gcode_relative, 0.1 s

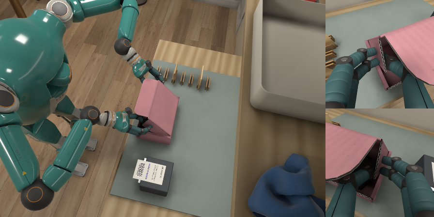R 554 -101 930, 83 29 -47, 39 -91 13, 0, tips 0 -9 145, 12 10 146, -12 6 146. L 554 99 930, 76 -30 -57, -42 -90 -8, 0, tips 0 7 146, 12 -12 147, -12 -7 147. Base. Camera 658 -561 1828, -6 53 -85, 97 22 7

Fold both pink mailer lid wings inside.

T1 G91 G1 X0.0 Y0.0 Z0.0 A0.0 B0.0 C0.0 S0.5
T2 M100 (thumb) 0.0 4.1 2.2
T2 M100 (index) 0.0 -6.3 1.8
T2 M100 (middle) 0.0 -2.0 1.0
